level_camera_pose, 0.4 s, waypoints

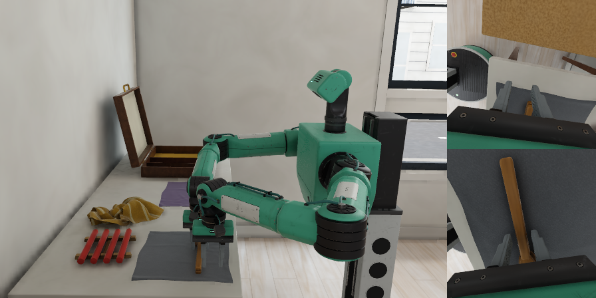R -68 655 1214, 0 100 -1, -100 0 -1, 35. L -21 593 1005, -1 100 1, -100 -1 -2, 35. Base. Camera 686, 0 25 97, 100 -2 0
R483664553500600499400500499035 L495648501499600501400499498035 B500500500

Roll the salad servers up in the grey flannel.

R483659554499600499400499499034 L495649502499600500400499497035
